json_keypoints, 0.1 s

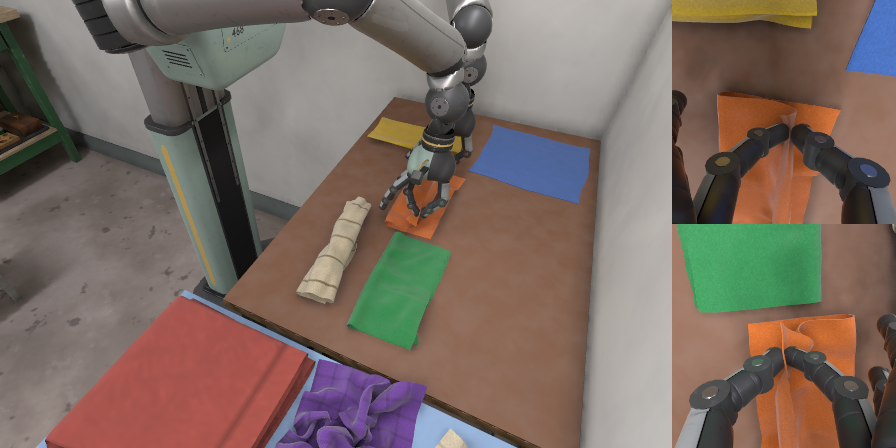R 530 -33 856, -1 -17 -99, -100 0 1, 0, tips 0 -7 145, 23 78 145, 0 6 148, -23 78 145. L 527 176 848, -1 1 -100, 100 0 -1, 0, tips 0 14 145, 23 -80 144, 0 -3 148, -23 -90 139. Base. Camera 659 -670 1429, -33 63 -70, 89 45 -2
{"right": {"points": [531.2, -13.0, 973.8, 539.6, -33.1, 855.4, 519.7, -33.1, 855.6], "thumb": [0.0, -7.0, 145.1], "index": [23.0, 77.6, 145.1], "middle": [0.0, 6.4, 147.9], "ring": [-23.0, 77.8, 144.9]}, "left": {"points": [527.8, 175.4, 968.5, 536.9, 176.3, 848.4, 516.9, 176.4, 848.6], "thumb": [0.0, 14.2, 145.2], "index": [23.0, -80.3, 144.1], "middle": [0.0, -2.6, 147.7], "ring": [-23.0, -89.9, 139.4]}, "base": [0.0, 0.0, 0.000]}

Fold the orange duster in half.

{"right": {"points": [543.6, -15.7, 962.2, 551.5, -33.9, 843.4, 531.5, -33.8, 843.7], "thumb": [0.0, 5.0, 139.1], "index": [23.0, 78.0, 145.3], "middle": [0.0, -13.8, 137.2], "ring": [-23.0, 77.8, 144.8]}, "left": {"points": [536.6, 174.5, 959.4, 545.5, 175.6, 839.3, 525.5, 175.7, 839.5], "thumb": [0.0, 7.6, 143.0], "index": [23.0, -80.2, 144.2], "middle": [0.0, 9.1, 142.0], "ring": [-23.0, -89.4, 140.1]}, "base": [-0.1, -0.1, 0.000]}
